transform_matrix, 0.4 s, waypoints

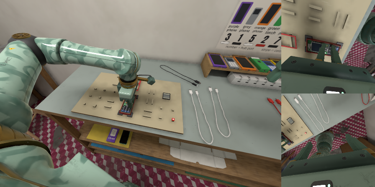R 470 -189 297, 0 0 -100, 0 -100 0, 110. L 421 220 47, 0 -1 -100, -96 -28 0, 19. Base. Head 28 47. Camera 172 38 438, 60 32 -73, 47 -88 0
right matrix: 1.000 0.000 -0.001 0.470 0.000 -1.000 -0.001 -0.189 -0.001 0.001 -1.000 0.297; gripper: 0.110
left matrix: 0.276 -0.961 0.002 0.421 -0.961 -0.276 -0.008 0.220 0.008 0.001 -1.000 0.047; gripper: 0.019
base: 0.000 0.000 0.000
head: 0.489 0.819

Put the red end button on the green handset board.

right matrix: 1.000 0.000 -0.001 0.471 0.000 -1.000 0.000 -0.190 -0.001 0.000 -1.000 0.297
left matrix: 0.277 -0.961 -0.002 0.441 -0.961 -0.277 -0.005 0.062 0.004 0.003 -1.000 0.050
head: 0.488 0.818
